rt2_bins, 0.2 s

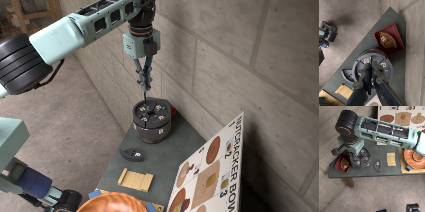R 499 283 190, 0 1 -100, 66 75 0, 4. Base. Camera 670 -415 674, -14 77 -62, 99 16 -1

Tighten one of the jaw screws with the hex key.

0 127 127 128 127 128 37 255 128 128 128
